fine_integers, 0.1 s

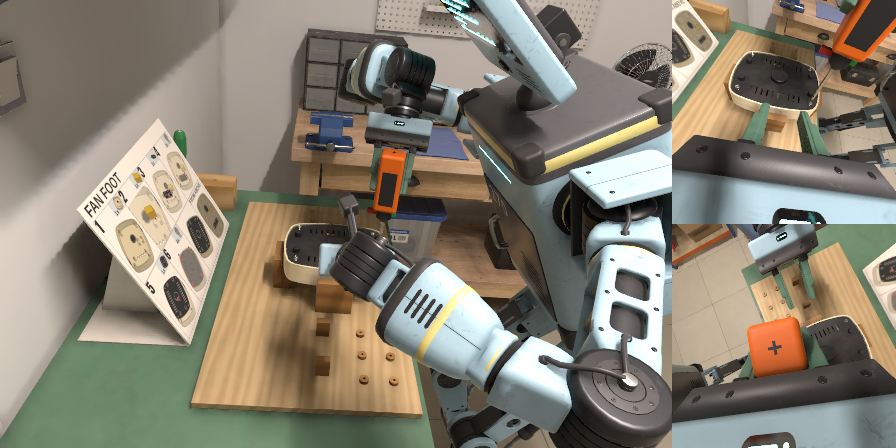R 383 70 1075, 15 52 -84, 96 -27 0, 42. L 448 145 972, -6 -86 -51, -100 7 0, 40. Base. Camera 572 849 1450, -11 -86 -50, -99 8 9
38309,6973,107539,-21771,-16457,-6410,4187,44801,14519,97243,15338,-16362,8642,4002,0,0,0

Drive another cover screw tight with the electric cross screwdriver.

38009,6973,107039,-21768,-16454,-6408,3219,44793,14517,97226,15340,-16360,8641,4002,-2,-2,-1
